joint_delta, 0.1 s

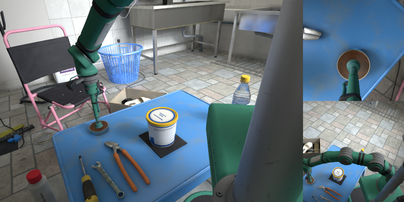R joints -61 58 24 51 -14 55 47, 385 597 418, 0 1 -100, 0 100 1, 0. Torso joints 306. Camera -199 245 889, 86 18 -49, 18 -98 -4

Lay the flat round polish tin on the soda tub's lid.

R500496500502499502500500
